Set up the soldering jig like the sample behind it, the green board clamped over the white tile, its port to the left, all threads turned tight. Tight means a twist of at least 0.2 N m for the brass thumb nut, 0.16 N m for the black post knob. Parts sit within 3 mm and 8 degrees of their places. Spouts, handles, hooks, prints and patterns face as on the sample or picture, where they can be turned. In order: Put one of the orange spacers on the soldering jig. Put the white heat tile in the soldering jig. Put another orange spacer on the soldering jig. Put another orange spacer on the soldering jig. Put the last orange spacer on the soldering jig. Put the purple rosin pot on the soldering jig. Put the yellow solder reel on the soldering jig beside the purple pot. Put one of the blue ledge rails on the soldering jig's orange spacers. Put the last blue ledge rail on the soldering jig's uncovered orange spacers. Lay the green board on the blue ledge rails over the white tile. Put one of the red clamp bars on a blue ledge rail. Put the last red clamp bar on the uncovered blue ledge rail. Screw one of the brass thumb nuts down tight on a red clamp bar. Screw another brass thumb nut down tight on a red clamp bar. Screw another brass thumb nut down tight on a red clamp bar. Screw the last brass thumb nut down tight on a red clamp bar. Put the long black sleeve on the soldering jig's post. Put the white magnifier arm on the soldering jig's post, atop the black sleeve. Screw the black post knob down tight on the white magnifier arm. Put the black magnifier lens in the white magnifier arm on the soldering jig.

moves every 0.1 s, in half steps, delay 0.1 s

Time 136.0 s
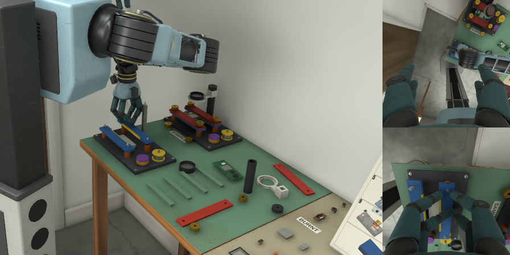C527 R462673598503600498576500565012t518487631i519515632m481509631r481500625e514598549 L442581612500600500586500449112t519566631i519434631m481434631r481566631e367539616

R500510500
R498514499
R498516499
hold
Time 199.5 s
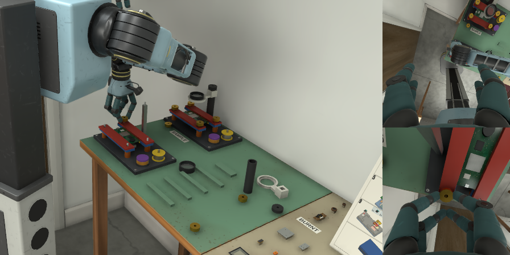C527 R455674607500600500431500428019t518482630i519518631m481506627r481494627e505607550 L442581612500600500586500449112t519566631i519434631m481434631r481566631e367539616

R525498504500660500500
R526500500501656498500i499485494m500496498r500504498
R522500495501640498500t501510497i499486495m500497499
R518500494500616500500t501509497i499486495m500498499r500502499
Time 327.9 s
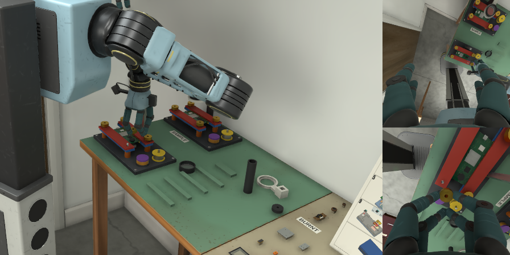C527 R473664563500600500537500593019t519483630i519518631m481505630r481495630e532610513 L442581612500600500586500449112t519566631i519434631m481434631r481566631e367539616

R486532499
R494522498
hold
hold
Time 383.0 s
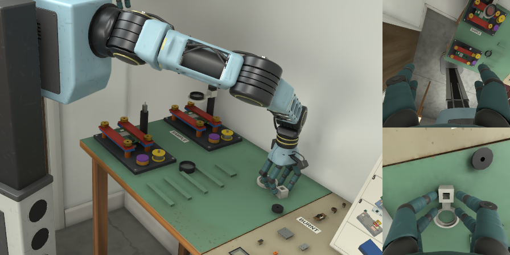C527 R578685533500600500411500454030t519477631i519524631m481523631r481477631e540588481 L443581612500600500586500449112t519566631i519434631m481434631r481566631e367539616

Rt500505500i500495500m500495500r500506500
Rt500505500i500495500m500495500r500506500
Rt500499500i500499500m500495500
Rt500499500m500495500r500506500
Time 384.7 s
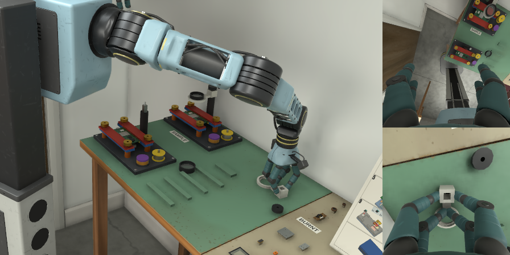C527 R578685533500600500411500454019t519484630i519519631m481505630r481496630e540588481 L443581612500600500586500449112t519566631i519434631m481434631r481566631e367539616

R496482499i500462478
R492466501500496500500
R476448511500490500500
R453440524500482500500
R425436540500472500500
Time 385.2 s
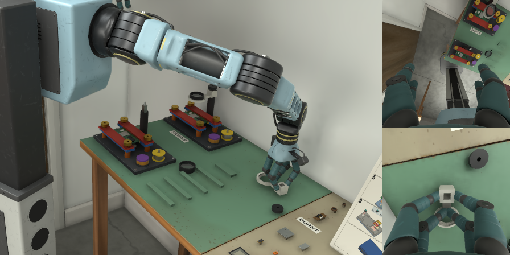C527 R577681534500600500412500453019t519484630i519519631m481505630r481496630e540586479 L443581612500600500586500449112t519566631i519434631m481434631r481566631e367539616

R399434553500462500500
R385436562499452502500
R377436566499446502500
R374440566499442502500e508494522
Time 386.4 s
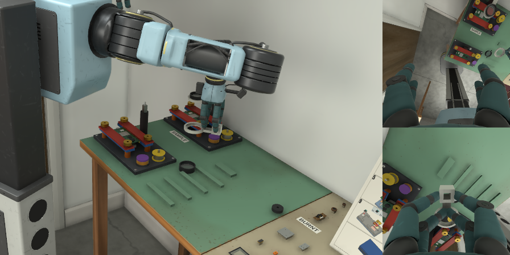C527 R525653562501600499480499402019t519484630i519519631m481505630r481496630e542584490 L443581612500600500586500449112t519566631i519434631m481434631r481566631e367539616

R373450568502432501500e494506615
R371454566500436500500e486504621
R370456568500438500500e476502627
R370462568499440502500e462498635
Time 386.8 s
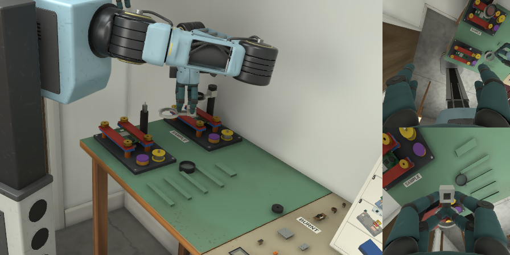C527 R505645573501600499517498402019t519484630i519519631m481505630r481496630e542586507 L442581612500600500586500449112t519566631i519434631m481434631r481566631e367539616

R370470568499444502500
R377480566502452501500
R386494558502460501500
R407512547502468501500
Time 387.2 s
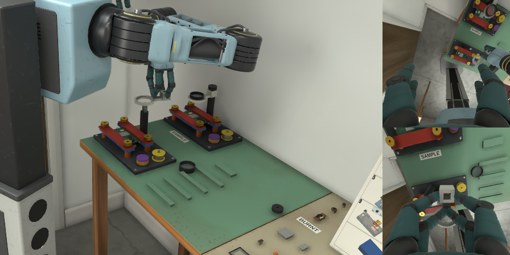C527 R485640584501600498547497412019t519484630i519519631m481505630r481496630e535585529 L442581612500600500586500449112t519566631i519434631m481434631r481566631e367539616

R433528534502476501500t500523489i500462477
R460538519
R481538508502492501500
R494528501
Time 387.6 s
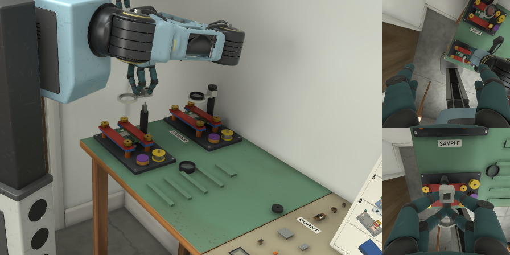C527 R472643591501600498560497420019t519484630i519519631m481505630r481496630e528587540 L442581612500600500586500449112t519566631i519434631m481434631r481566631e367539616

hold
hold
hold
hold
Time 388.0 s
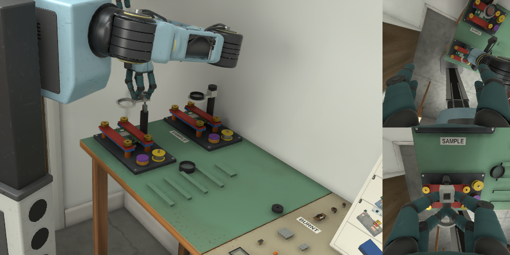C527 R472647591501600498561498421019t519484630i519519631m481505630r481496630e527589540 L442581612500600500586500449112t519566631i519434631m481434631r481566631e367539616

hold
hold
hold
R502500497
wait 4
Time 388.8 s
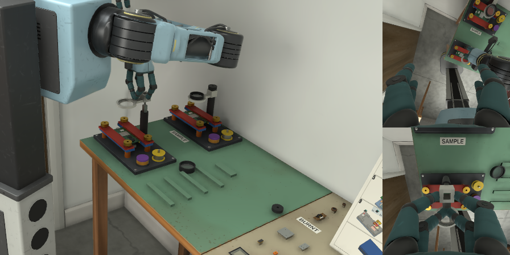C527 R472647591501600498561498421019t519484630i519519631m481505630r481496630e527589540 L442581612500600500586500449112t519566631i519434631m481434631r481566631e367539616

R498504499
R498512499
R498520496
R500522497
R500522497
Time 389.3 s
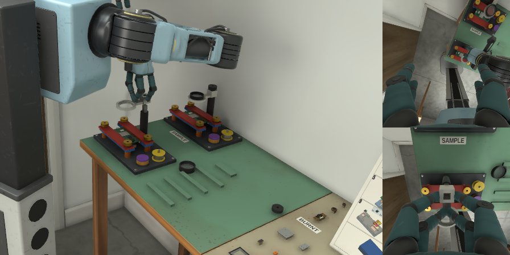C527 R472649591501600498561498421019t519484630i519519631m481505630r481496630e527590540 L442581612500600500586500449112t519566631i519434631m481434631r481566631e367539616

R500522497
R500522497
R500524497
R500522497
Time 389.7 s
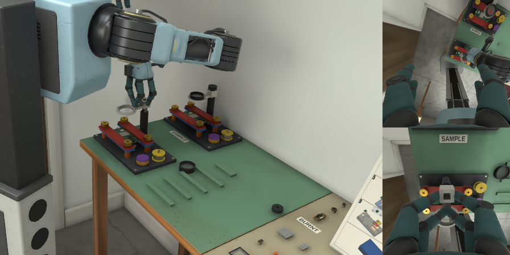C527 R472653591501600498561498421019t519484630i519519631m481505630r481496630e527591539 L442581612500600500586500449112t519566631i519434631m481434631r481566631e367539616

R498520499
R498516499
R498514499
hold
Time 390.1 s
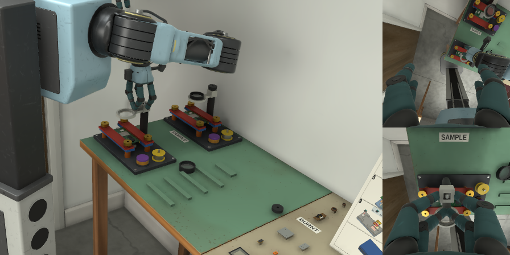C527 R472656591501600498561498421019t519484630i519519631m481505630r481496630e526593539 L442581612500600500586500449112t519566631i519434631m481434631r481566631e367539616

Rt500522490i500462476
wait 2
Rt500512496i500479491m500481490r500519489
Rt500501500i500501500m500499500r500499500
Rt500498500i500502500m500502500r500498500
Rt500496500i500504500m500504500r500496500
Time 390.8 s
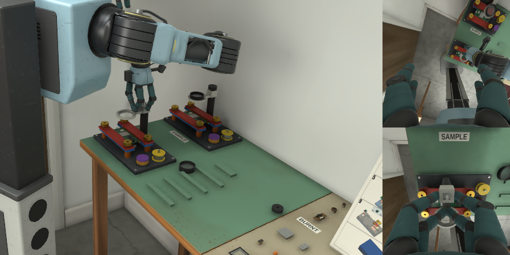C527 R472657591501600499561498421021t519483630i519520631m481506631r481495630e526593539 L442581612500600500586500449112t519566631i519434631m481434631r481566631e367539616

Rt500491500i500508500m500514500r500487500
R500500497t500489500i500509500m500516500r500483500
Rt500495500i500505500
Rt500501500i500498500m500508500
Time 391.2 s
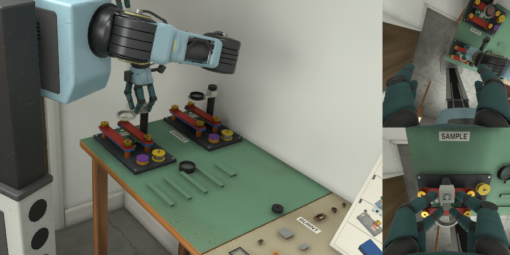C527 R472657591501600498561498421036t519475631i519527631m481516631r481485631e526593539 L442581612500600500586500449112t519566631i519434631m481434631r481566631e367539616

Rr500496500
hold
hold
hold
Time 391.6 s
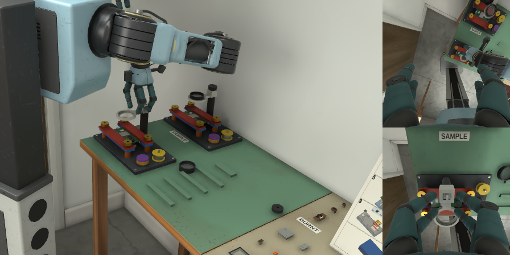C527 R472657591501600498561498421033t519476631i519525631m481524631r481476631e526593539 L442581612500600500586500449112t519566631i519434631m481434631r481566631e367539616

R500482497t500497500i500502500m500503500r500497500
R501464496
R511446489m500503500r500497500
R524438476
R552444454
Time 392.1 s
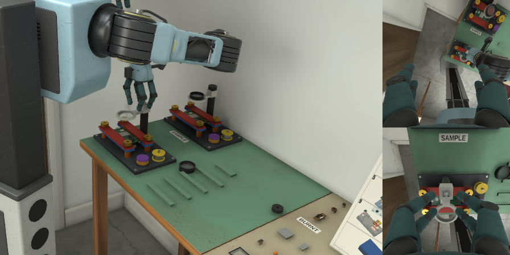C527 R472653591501600499561498421038t519473631i519527631m481526631r481474631e527592539 L442581612500600500586500449112t519566631i519434631m481434631r481566631e367539616

R576458430
R601476411
R613494398
R620508393
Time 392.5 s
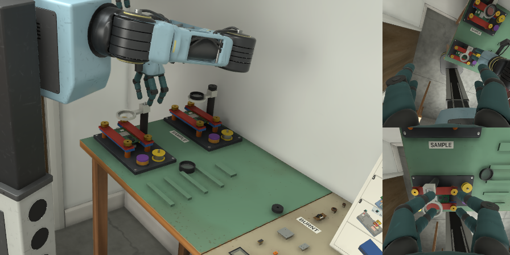C527 R482645582501600499561499421038t519473631i519527631m481527631r481473631e535588528 L442581612500600500586500449112t519566631i519434631m481434631r481566631e367539616

R621518392
R618526392
R618532392
R618536392
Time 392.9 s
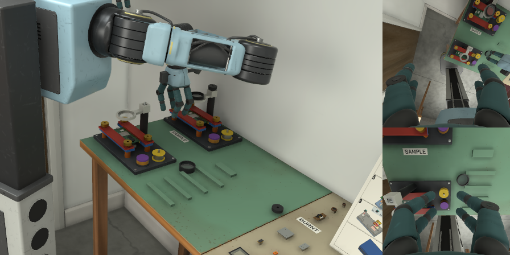C527 R501647566500600499561499421038t519473631i519527631m481527631r481473631e543585502 L442581612500600500586500449112t519566631i519434631m481434631r481566631e367539616

R618538392500502500500
R617540394
R616542395
R616542395
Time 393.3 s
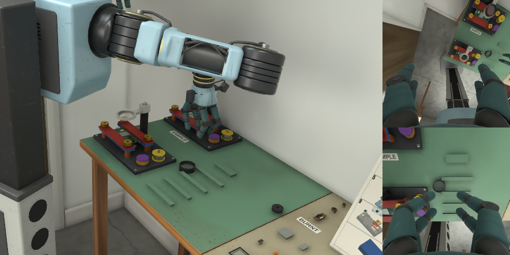C527 R520654549500600500561500420038t519473631i519527631m481527631r481473631e540581478 L442581612500600500586500449112t519566631i519434631m481434631r481566631e367539616

R616544395
R616546395
R615546397
R615548397e475488460
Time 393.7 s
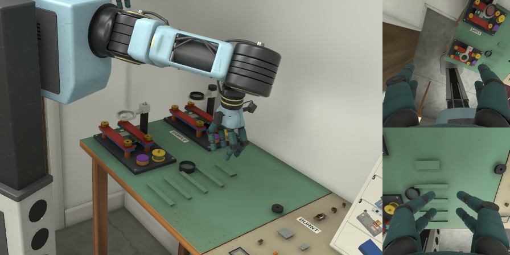C527 R539661533499600500560500420038t519473631i519527631m481527631r481473631e534575463 L443581612500600500586500449112t519566631i519434631m481434631r481566631e367539616

R613548398
R607550403
R598548412
R581550426
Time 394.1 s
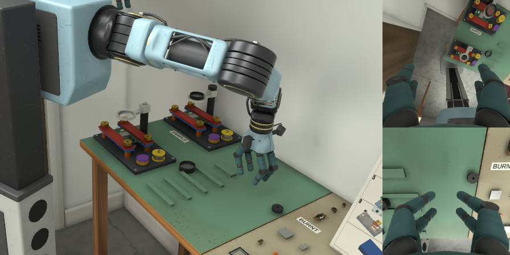C527 R558669517499600499560500420038t519473631i519527631m481527631r481473631e531574458 L443581611500600500586500449112t519566631i519434631m481434631r481566631e367540616

R563550443501498498500
R538546464
R520538481
R505526491500500497500
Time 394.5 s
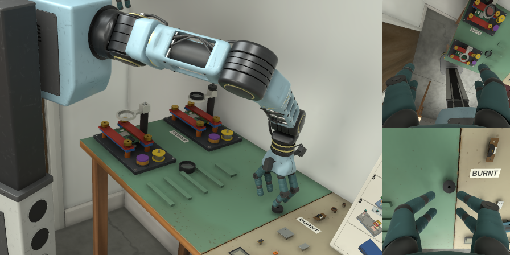C527 R569677507499600500561500421038t519473631i519527631m481527631r481473631e532575460 L443581611500600500586500449112t519566631i519434631m481434631r481566631e367540616

hold
hold
R497500500
hold
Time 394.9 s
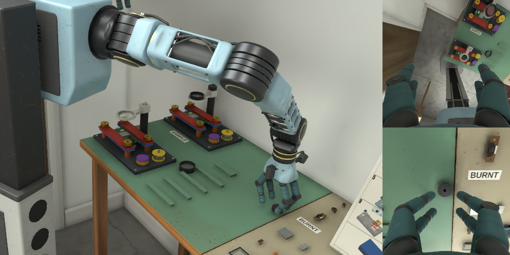C527 R570681506500600500561500421038t519473631i519527631m481527631r481473631e533576461 L443581612500600500586500449112t519566631i519434631m481434631r481566631e367540616

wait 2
R497498500
R496498502
hold
R496498502
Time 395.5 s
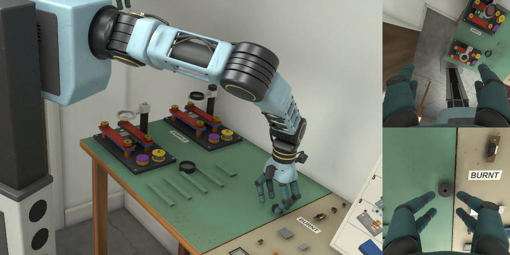C527 R570681506500600500561500421038t519473631i519527631m481527631r481473631e533576461 L443581612500600500586500449112t519566631i519434631m481434631r481566631e367540616

hold
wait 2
R497504500
R497512500
R497518500
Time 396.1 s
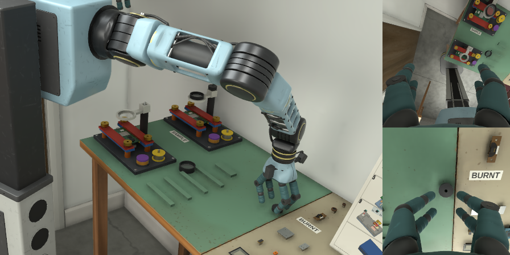C527 R570681507500600500561500421038t519473631i519527631m481527631r481473631e533576461 L443581611500600500586500449112t519566631i519434631m481434631r481566631e367540616

R498522499
R497522498
R498520499
R497514500
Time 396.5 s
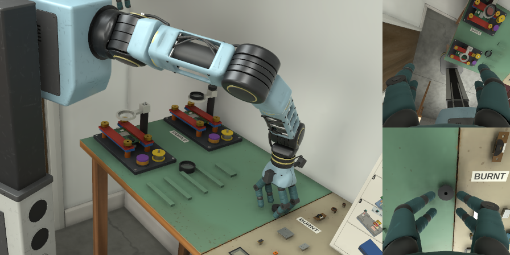C527 R570685507500600500561500421038t519473631i519527631m481527631r481473631e534577463 L443581612500600500586500449112t519566631i519434631m481434631r481566631e367540616

R497508500
hold
hold
hold
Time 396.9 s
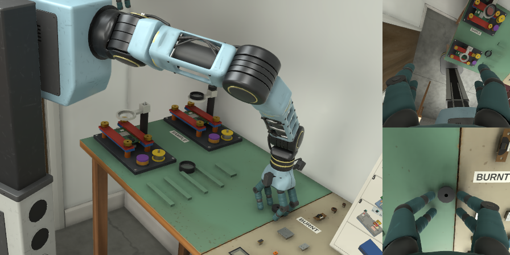C527 R570686507500600500561500421038t519473631i519527631m481527631r481473631e535578464 L443581612500600500586500449112t519566631i519434631m481434631r481566631e367540616

Rt500504500i500496500m500495500r500505500
hold
Ri500496500m500495500
Rt500504500i500496500m500495500r500505500
Rt500504500i500496500m500495500r500505500
Ri500496500m500495500
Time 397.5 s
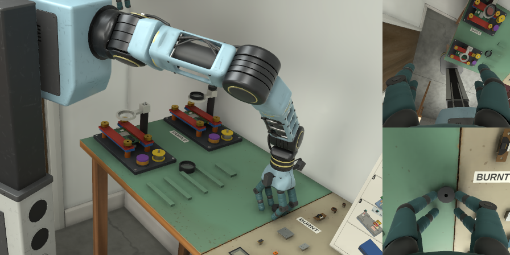C527 R570686507500600500561500421030t519477631i519523631m481522631r481478631e535578464 L443581612500600500586500449112t519566631i519434631m481434631r481566631e367540616

Rt500499500i500501500m500495500r500505500
Rt500498500m500495500r500504500
Rm500495500r500504500
Rm500495500r500504500
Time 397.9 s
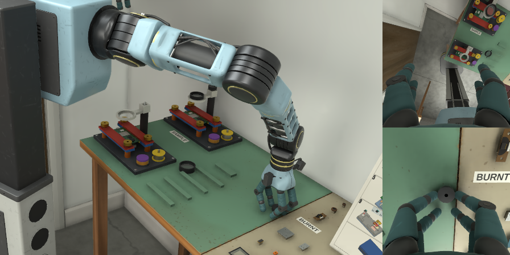C527 R570686507500600500561500421030t519477631i519523631m481516631r481483631e535578464 L443581612500600500586500449112t519566631i519434631m481434631r481566631e367540616

Rm500495500r500504500
Rm500495500r500504500
Rm500495500r500504500
Rm500495500r500504500
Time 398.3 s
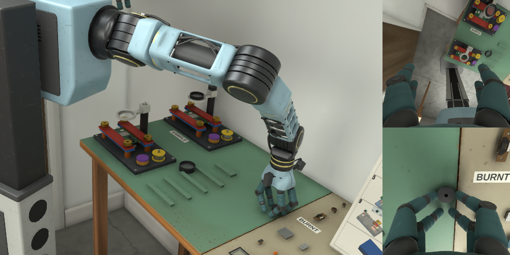C527 R570686507500600500561500421031t519476631i519523631m481511631r481487631e535578464 L443581612500600500586500449112t519566631i519434631m481434631r481566631e367540616

Rm500495500r500504500
Rm500496500r500504500
Rr500504500
Rt500501500i500499500r500501499
